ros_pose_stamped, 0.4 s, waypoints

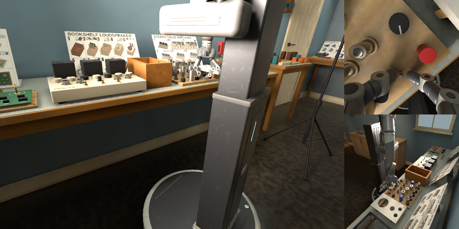R 279 -385 860, 0 0 -100, -91 -41 0, 15, tips 0 -20 176, 30 124 157, 0 18 178, -30 124 158. Base. Camera -289 625 1086, 57 -71 -41, -77 -64 4
pose: {position: {x: 0.2791, y: -0.3852, z: 0.8603}, orientation: {x: 0.841, y: -0.541, z: 0.001, w: 0.001}}
gripper: {position: 0.0145}
thumb: {thumb_x: 0.0000, thumb_y: -0.0197, thumb_z: 0.1760}
index: {index_x: 0.0303, index_y: 0.1241, index_z: 0.1573}
middle: {middle_x: 0.0000, middle_y: 0.0181, middle_z: 0.1782}
ring: {ring_x: -0.0303, ring_y: 0.1236, ring_z: 0.1579}
base: {forward: 0.0000, left: 0.0000, turn_left: 0.000}

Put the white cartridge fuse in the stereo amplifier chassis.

pose: {position: {x: 0.2791, y: -0.3855, z: 0.8610}, orientation: {x: 0.845, y: -0.535, z: 0.000, w: 0.000}}
gripper: {position: 0.0000}
thumb: {thumb_x: 0.0000, thumb_y: -0.0111, thumb_z: 0.1758}
index: {index_x: 0.0303, index_y: 0.1243, index_z: 0.1573}
middle: {middle_x: 0.0000, middle_y: 0.0090, middle_z: 0.1780}
ring: {ring_x: -0.0303, ring_y: 0.1245, ring_z: 0.1573}
base: {forward: 0.0000, left: 0.0000, turn_left: -0.001}
